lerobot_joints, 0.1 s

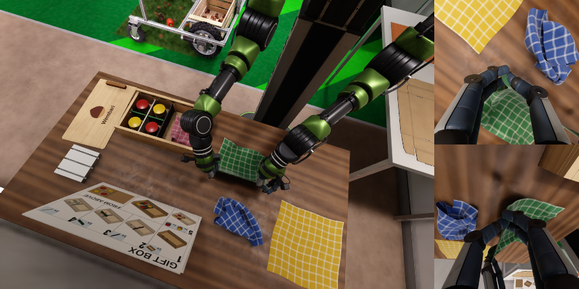R joints 12 11 68 39 -56 135, 555 -233 104, -10 24 -97, -92 -38 0, 0, tips 0 -4 145, 12 2 147, -12 4 148. L joints -33 10 67 -2 -32 150, 553 -22 101, 31 22 -93, 57 -82 0, 0, tips 0 3 146, 12 -4 146, -12 -5 147. Torso joints 843. Base. Camera 776 -191 813, -41 -8 -91, -34 94 7
{"right_j1.pos": 12.1, "right_j2.pos": 11.3, "right_j3.pos": 67.5, "right_j4.pos": 39.3, "right_j5.pos": -56.4, "right_j6.pos": 135.2, "right_grip.pos": 0, "right_thumb_x.pos": 0.0, "right_thumb_y.pos": -4.0, "right_thumb_z.pos": 145.4, "right_index_x.pos": 11.5, "right_index_y.pos": 1.7, "right_index_z.pos": 147.0, "right_middle_x.pos": -11.5, "right_middle_y.pos": 3.5, "right_middle_z.pos": 147.5, "left_j1.pos": -32.6, "left_j2.pos": 10.4, "left_j3.pos": 66.6, "left_j4.pos": -1.8, "left_j5.pos": -32.2, "left_j6.pos": 150.0, "left_grip.pos": 0, "left_thumb_x.pos": 0.0, "left_thumb_y.pos": 2.8, "left_thumb_z.pos": 145.6, "left_index_x.pos": 11.5, "left_index_y.pos": -4.2, "left_index_z.pos": 146.4, "left_middle_x.pos": -11.5, "left_middle_y.pos": -5.4, "left_middle_z.pos": 147.1, "t1.pos": 842.6, "forward.pos": 0.0, "left.pos": 0.0, "turn_left.pos": 0.0}

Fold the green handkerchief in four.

{"right_j1.pos": 11.8, "right_j2.pos": 13.1, "right_j3.pos": 64.9, "right_j4.pos": 39.5, "right_j5.pos": -55.5, "right_j6.pos": 134.9, "right_grip.pos": 0, "right_thumb_x.pos": 0.0, "right_thumb_y.pos": 15.2, "right_thumb_z.pos": 134.5, "right_index_x.pos": 11.5, "right_index_y.pos": -13.4, "right_index_z.pos": 138.8, "right_middle_x.pos": -11.5, "right_middle_y.pos": -13.1, "right_middle_z.pos": 138.9, "left_j1.pos": -31.8, "left_j2.pos": 11.9, "left_j3.pos": 64.6, "left_j4.pos": -0.7, "left_j5.pos": -31.7, "left_j6.pos": 148.6, "left_grip.pos": 0, "left_thumb_x.pos": 0.0, "left_thumb_y.pos": -17.5, "left_thumb_z.pos": 134.1, "left_index_x.pos": 11.5, "left_index_y.pos": 10.7, "left_index_z.pos": 139.0, "left_middle_x.pos": -11.5, "left_middle_y.pos": 10.8, "left_middle_z.pos": 139.0, "t1.pos": 842.6, "forward.pos": 0.0, "left.pos": 0.0, "turn_left.pos": 0.0}
